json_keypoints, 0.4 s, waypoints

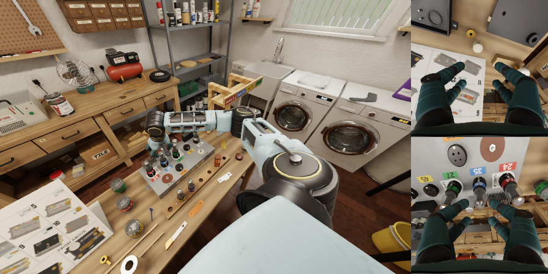R 558 -218 173, 32 -4 -95, 13 99 0, 33, tips 19 -25 131, 19 24 131, -19 24 131, -19 -24 131. L 418 477 131, 27 18 -95, -31 95 9, 50, tips 19 33 131, 19 -33 131, -19 -33 131, -19 33 131. Base. Camera 110 -58 679, 49 -52 -70, -73 -69 0
{"right": {"points": [519.7, -213.7, 287.1, 554.7, -244.7, 173.4, 561.5, -192.2, 173.5], "thumb": [18.9, -25.1, 130.7], "index": [18.6, 24.0, 130.6], "middle": [-18.6, 24.4, 130.9], "ring": [-18.6, -24.2, 130.7]}, "left": {"points": [386.4, 455.4, 244.9, 407.4, 510.2, 134.5, 429.3, 444.2, 128.0], "thumb": [18.6, 33.3, 131.3], "index": [18.6, -32.9, 131.2], "middle": [-18.6, -32.9, 131.2], "ring": [-18.6, 32.9, 131.2]}, "base": [0.0, 0.0, 0.000]}

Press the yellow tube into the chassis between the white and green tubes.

{"right": {"points": [441.8, -189.5, 317.3, 466.6, -231.8, 203.8, 488.3, -176.5, 203.4], "thumb": [18.6, -28.0, 130.9], "index": [18.6, 27.8, 130.4], "middle": [-18.6, 27.9, 130.7], "ring": [-18.6, -26.7, 130.9]}, "left": {"points": [386.0, 455.0, 245.1, 407.4, 510.1, 135.0, 429.2, 443.8, 128.3], "thumb": [18.6, 33.7, 131.4], "index": [18.6, -33.5, 131.4], "middle": [-18.6, -33.5, 131.4], "ring": [-18.6, 33.5, 131.4]}, "base": [-0.1, 0.0, 0.000]}
